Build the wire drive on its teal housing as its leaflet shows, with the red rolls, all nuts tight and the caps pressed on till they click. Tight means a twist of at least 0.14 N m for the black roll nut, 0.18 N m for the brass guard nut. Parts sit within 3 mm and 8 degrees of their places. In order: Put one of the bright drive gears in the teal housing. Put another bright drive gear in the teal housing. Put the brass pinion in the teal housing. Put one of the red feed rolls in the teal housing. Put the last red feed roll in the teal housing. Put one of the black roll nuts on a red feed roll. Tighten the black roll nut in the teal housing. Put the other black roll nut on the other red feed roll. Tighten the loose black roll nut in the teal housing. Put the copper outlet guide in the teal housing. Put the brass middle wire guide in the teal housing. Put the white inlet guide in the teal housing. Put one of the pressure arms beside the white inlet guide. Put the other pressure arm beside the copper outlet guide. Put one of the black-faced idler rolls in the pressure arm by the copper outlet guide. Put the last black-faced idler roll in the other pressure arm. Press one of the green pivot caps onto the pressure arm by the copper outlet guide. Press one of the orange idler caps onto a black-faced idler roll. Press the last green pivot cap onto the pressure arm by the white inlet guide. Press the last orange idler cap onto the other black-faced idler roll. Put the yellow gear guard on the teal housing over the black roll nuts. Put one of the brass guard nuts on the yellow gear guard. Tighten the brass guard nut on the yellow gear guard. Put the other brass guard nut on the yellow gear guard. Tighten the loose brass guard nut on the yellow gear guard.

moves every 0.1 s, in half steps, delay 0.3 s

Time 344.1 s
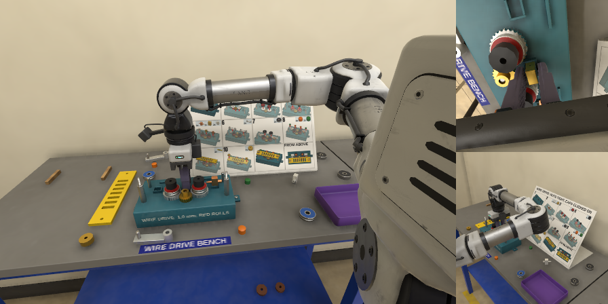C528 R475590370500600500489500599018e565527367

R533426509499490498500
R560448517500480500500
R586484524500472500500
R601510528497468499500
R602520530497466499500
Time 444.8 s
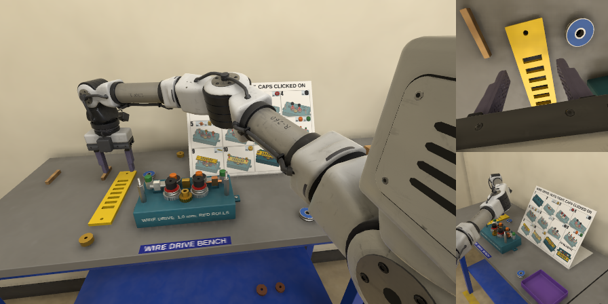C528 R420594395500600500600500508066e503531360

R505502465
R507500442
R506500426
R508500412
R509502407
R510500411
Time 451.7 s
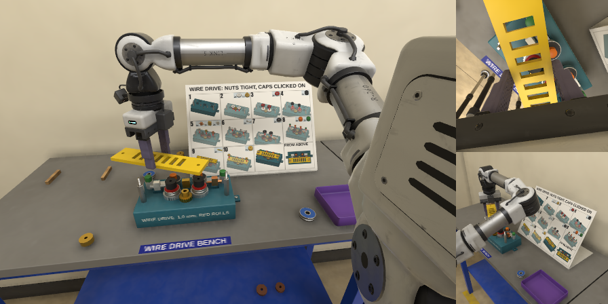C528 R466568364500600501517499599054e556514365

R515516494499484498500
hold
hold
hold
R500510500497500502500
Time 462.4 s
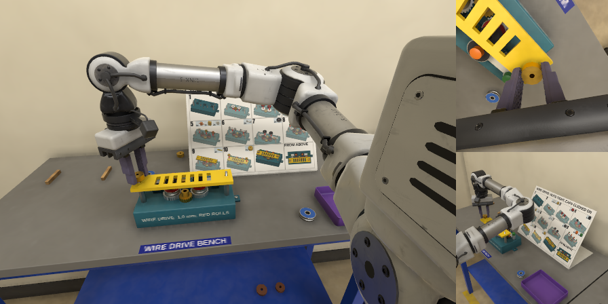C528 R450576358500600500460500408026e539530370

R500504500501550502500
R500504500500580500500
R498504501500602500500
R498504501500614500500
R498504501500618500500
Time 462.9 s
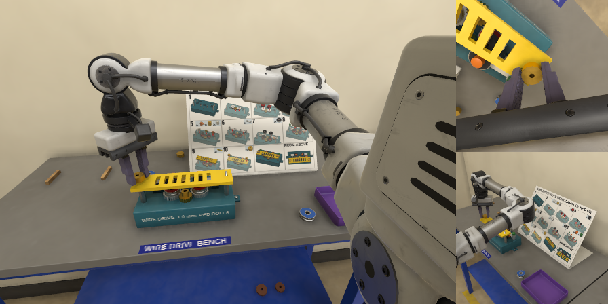C528 R450576358500600500434500425026e539528370

R501504502501618502500
R501504502501618502500
R501504502500618500500
R499504503501618502500
R499504503501618502500
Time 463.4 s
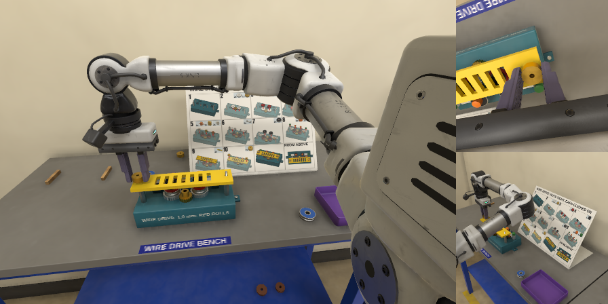C528 R450576358500600500401500517026e539522368

R501504502501618502500
R501504502501618502500e502488496
R501504502501616502500e501504502
R501504502501616502500
R501504502501618502500e501506502
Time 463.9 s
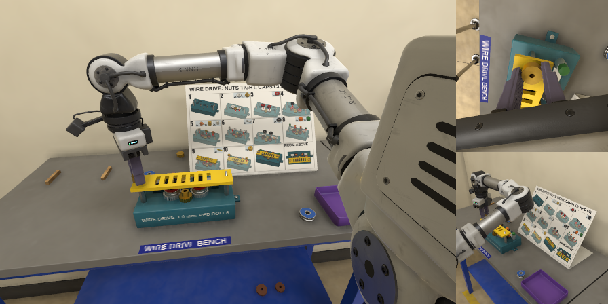C528 R450576358500600500464500593026e540516366

R501504502501618502500e501506502
R501504502500618500500
R501504502500618500500e500500500
R501504502501618502500e501504502
R501504502500618500500
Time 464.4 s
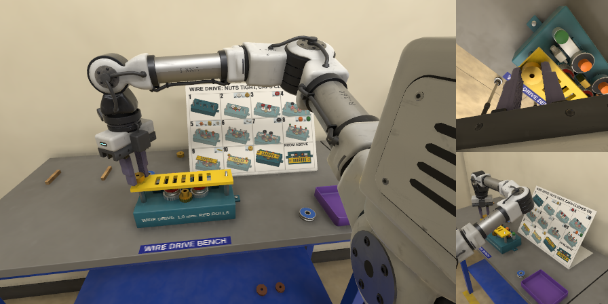C528 R450576358500600500561500579026e540516366

R500504500500618500500e498502501
R500504500500616500500e499508503
R500504500500616500500e500502500
R500504500501618502500e501506502
R501504502501614502500
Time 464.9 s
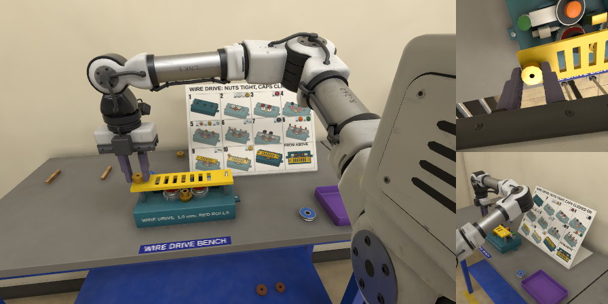C528 R450576358500600500599500489026e540517367

R501502502501594502500
R500504500500570500515
R498504501500538500508
hold
R501504502500502500500
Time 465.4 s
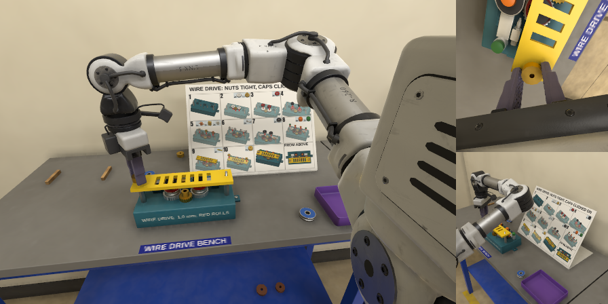C528 R450576358500600500555500416026e540514366

hold
R500500500
R499498498501496502500
R500498500500478500500
R500500500500454500500e500518507
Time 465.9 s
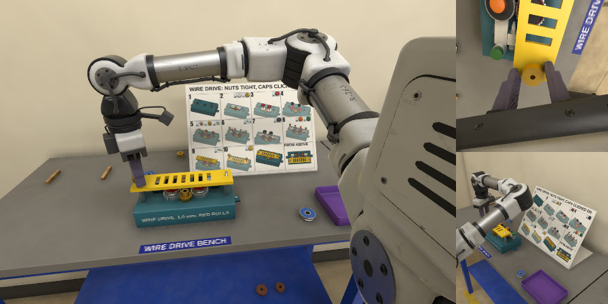C528 R450577359500600500550500413034e540514366

R500500500500424500500
R500500500500400500500
R500500500499388498500
R500500500500386500500
R500502500502388499500
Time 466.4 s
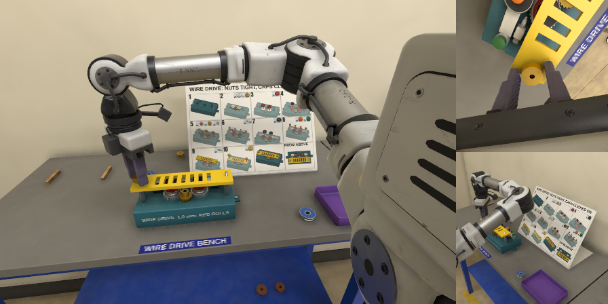C528 R450577359500600500585500448034e540518367

R500500500502388499500e496532508
R499500498500386500500
R500502500499386498500
R500500500499386498500
R500500500500386500500
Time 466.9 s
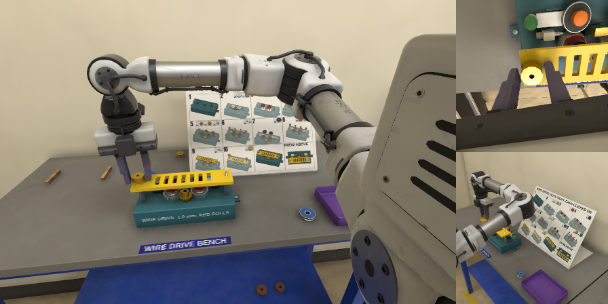C528 R450577358500600500590500544034e539525369

R500500500500386500500
R500500500500388500500
R497500499500388500500
R500500500500386500500
R500500500502386499500
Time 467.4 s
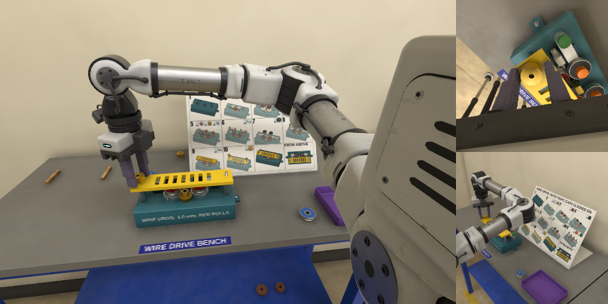C528 R450577359500600500511500599034e539530370

R500500500502386499500e497500499
R499500498499388498500e499490498
R500500500499388498500
R500500500500386500500
R500502500500386500500
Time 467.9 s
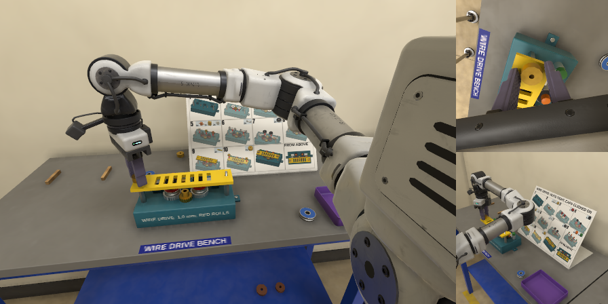C528 R450577358500600500422500562034e538532370

R500500500499386498500e498508501
R500500500499386498500e501484497
R500500500500388500500
R501500502502392499500
R500500500500408500500
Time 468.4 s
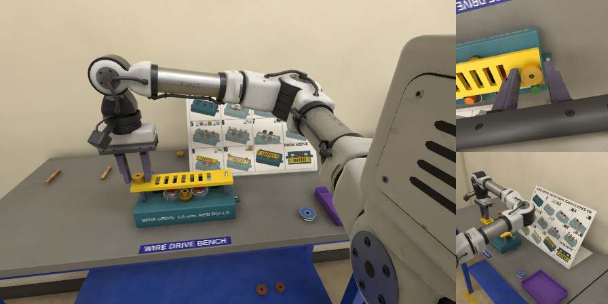C528 R450577358500600499406500467034e538532370

R500500500500432500500
R500500500500464500500
hold
hold
R500500500500500500466
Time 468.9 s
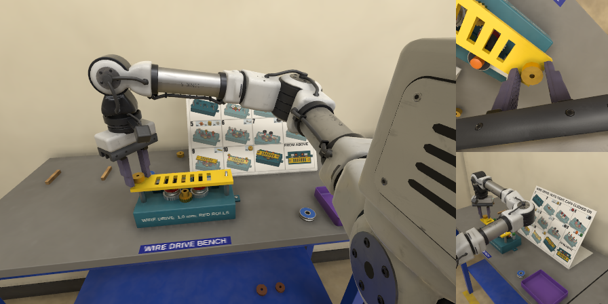C528 R450577359500600500449500414034e538533370

hold
hold
hold
hold
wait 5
R500500500500522500500
